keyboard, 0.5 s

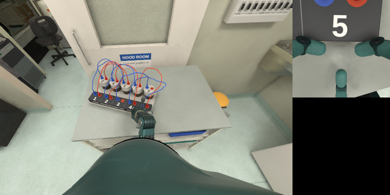R -29 675 326, 8 93 34, 72 18 -67, 48, tips 0 -33 138, 26 15 137, -30 17 138. Base. Head -8 54. Camera 1571, 0 81 59, 100 0 0

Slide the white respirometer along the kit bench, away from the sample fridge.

> d7 r3 w12 i1 q2 z9 thumb 0 -1 1 index 4 2 2
